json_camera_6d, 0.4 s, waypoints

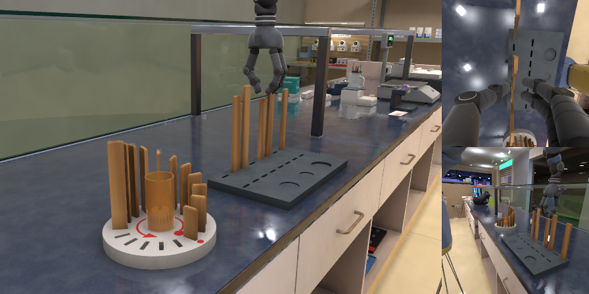R 133 -183 1225, 1 97 25, 81 14 -57, 21, tips 0 -22 176, 15 21 178, -15 21 178. Base. Camera 423, 2 -96 -28
{"arm": {"position": [0.133, -0.183, 1.225], "rotation": [0.590, -0.210, 0.780, 0.807, 0.138, -0.574], "gripper": 0.021, "thumb": [0.000, -0.022, 0.176], "index": [0.015, 0.021, 0.178], "middle": [-0.015, 0.021, 0.178]}, "base": [0.000, 0.000, 0.000]}

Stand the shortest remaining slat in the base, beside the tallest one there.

{"arm": {"position": [0.130, -0.163, 1.231], "rotation": [0.583, -0.210, 0.785, 0.812, 0.135, -0.567], "gripper": 0.016, "thumb": [0.000, -0.021, 0.176], "index": [0.015, 0.020, 0.178], "middle": [-0.015, 0.020, 0.178]}, "base": [0.000, 0.000, 0.000]}
